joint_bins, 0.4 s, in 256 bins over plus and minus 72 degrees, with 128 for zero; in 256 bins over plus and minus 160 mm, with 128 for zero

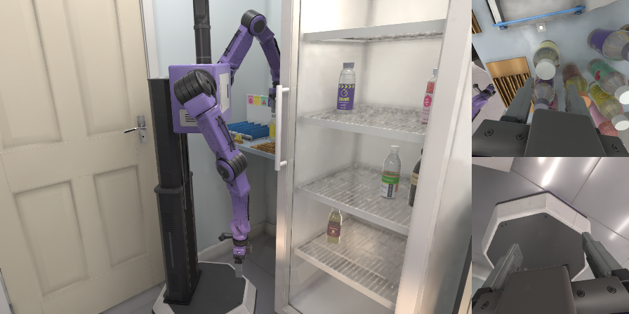R joints 28 -2 38 37 45 28 -89, 196 -97 469, 0 0 -100, -3 -100 0, 94. L joints 152 -6 -47 124 49 -53 64, 339 469 1078, 0 0 -100, 88 47 0, 50. Torso joints 840. Base. Camera 358 -1214 1341, -15 94 -30, 99 15 -2

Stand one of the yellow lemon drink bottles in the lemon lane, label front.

127 127 128 126 131 128 124 255 129 131 122 130 126 129 126 135 128 128 128 125
